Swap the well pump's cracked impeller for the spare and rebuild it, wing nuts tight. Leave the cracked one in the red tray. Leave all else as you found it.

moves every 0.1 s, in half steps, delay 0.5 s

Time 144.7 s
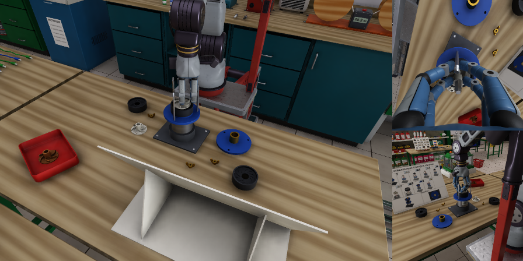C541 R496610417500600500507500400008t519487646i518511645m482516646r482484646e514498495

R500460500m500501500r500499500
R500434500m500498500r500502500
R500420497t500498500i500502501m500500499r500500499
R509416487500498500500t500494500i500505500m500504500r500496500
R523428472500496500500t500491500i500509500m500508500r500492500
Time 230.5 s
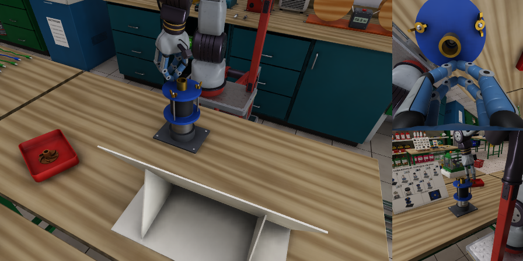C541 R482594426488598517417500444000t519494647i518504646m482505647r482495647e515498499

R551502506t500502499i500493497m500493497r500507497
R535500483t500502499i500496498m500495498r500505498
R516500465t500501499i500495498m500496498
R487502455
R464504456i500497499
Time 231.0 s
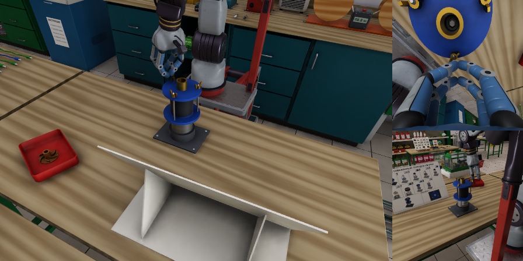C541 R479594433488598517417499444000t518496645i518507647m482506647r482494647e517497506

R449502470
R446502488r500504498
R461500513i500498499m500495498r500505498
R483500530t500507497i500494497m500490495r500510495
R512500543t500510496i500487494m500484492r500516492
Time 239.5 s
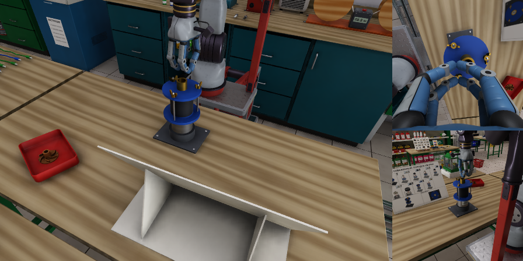C541 R494586422500600500454500411000t518492645i518505645m482507645r482494645e518498510

R517506491501382501500t500507498i500491496m500491496r500508496
R514506494500382500500t500510496i500487493m500487493r500513493
R511510494501382499500t500504498i500494497m500494497r500506497
R508512497500382500500t500499500i500500499m500501500r500501500
R506512497500384500500r500499500
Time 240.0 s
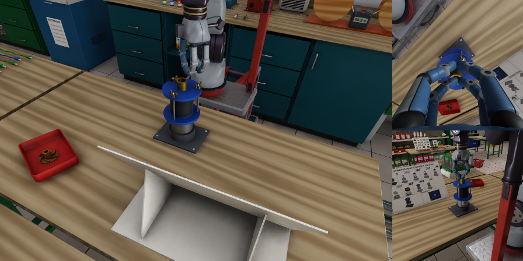C541 R501586419500600500554500416000t518491645i518505646m482507645r482494645e517497509

R503516500500418500500
R500524500500462500500t500502499i500498499m500497499r500502499
R499520501t500506497i500491496m500491496r500509496
Rt500509496i500487494m500487494r500513494
R500500500500500500500t500504499i500494498m500494498r500505498
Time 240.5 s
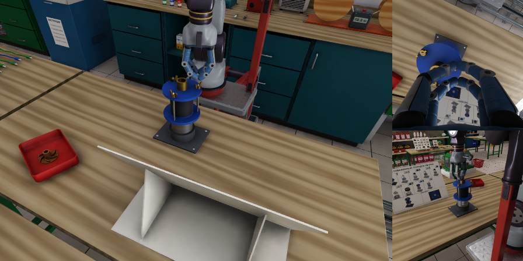C541 R504589417500600500600500505000t518492645i518505645m482507645r482494645e517497507

Rt500500501i500500501m500500501r500500501
Rm500501500r500499500
R500506500t500500499m500499499
R500516500500502500500t500502499i500498499m500497499r500502499
R500520500500516500500t500506497i500491495m500491496r500509496
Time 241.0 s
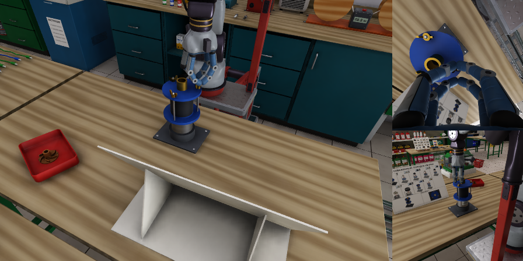C541 R504593418500600500591500541000t518492645i518505645m482507645r482494645e517497506

R500516500500536500500t500509496i500487493m500487494r500513494
R500510500500566500500t500504498i500494497m500495497r500506497
R500504500500596500500t500499500i500501500m500501500r500501500
R500500500500612500500r500499500
R501500499500616500500r500500499
R501500499500616500500t500501500r500500499
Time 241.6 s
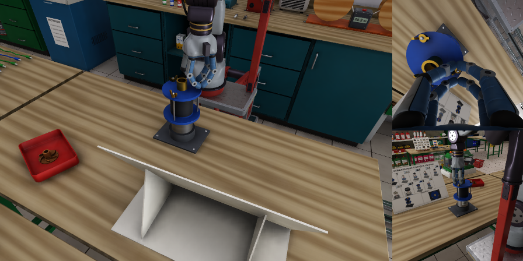C541 R504595418500600500593500538000t518492645i518505645m482506645r482494645e516497504

R499502499500616500500i500500501r500498501
R497502500499616499500t500502499m500497499
R499502499499616499500t500502499
R499500499500616500500t500503499i500499499m500496499r500501500
R500502500500616500500t500502499i500499499m500497499r500500501
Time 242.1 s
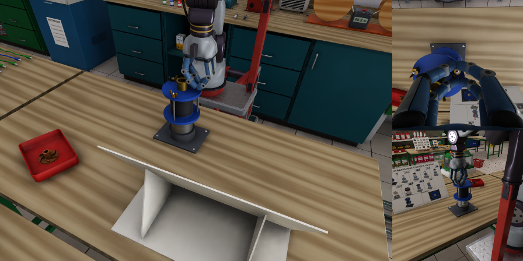C541 R505596418500600500586500449000t518491646i518504644m482509645r482497643e516497504

R500502500500616500500t500502500
R500502500500616500500m500497499
R500502500500616500500
R500502500499614499500t500502499
R499506501499582499500i500499500r500499500
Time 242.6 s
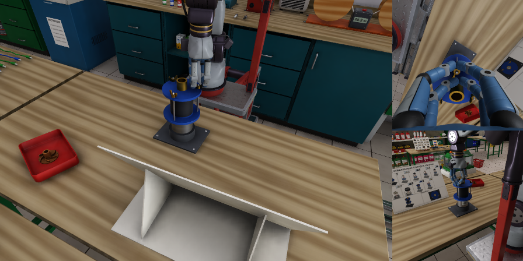C541 R504596417500600500501500400000t518491645i518504645m482508645r482495644e516497504

R502510504m500499499
R502512504503510497500r500497501
Rt500503499i500496499m500497499r500498501
Rt500507497i500490496m500491496r500503498
R502512504500498497500t500503499i500496499m500496499r500498501
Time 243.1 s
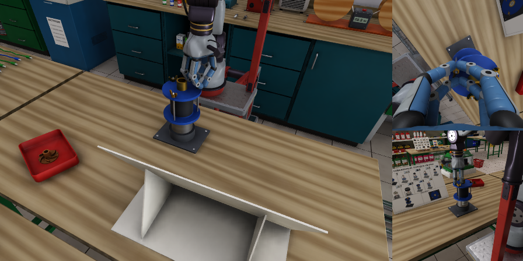C541 R504595417499600499422499438000t518492646i518505645m482508645r482497644e516497504

R502502504500484497500t500501500i500499500m500498500r500496502
R502490504501466496500m500499500r500496502
R501472501500468497500
R500454500i500498499
R500436506t500496500i500504500m500504501r500494501
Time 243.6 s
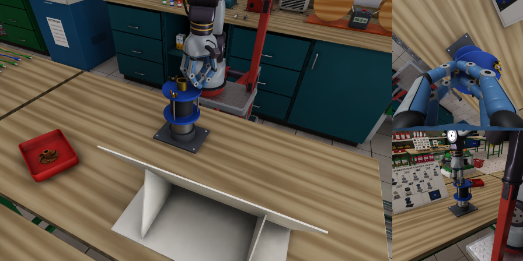C541 R504595417498600500412499452000t518492645i518505645m482509645r482497643e516497504

R502424515t500483501i500518502m500518503r500480503
R506422532t500473501i500530501m500529502r500470502
R508430548t500476500i500528500m500527500r500473500
R506444552m500516499r500484499
R506458544
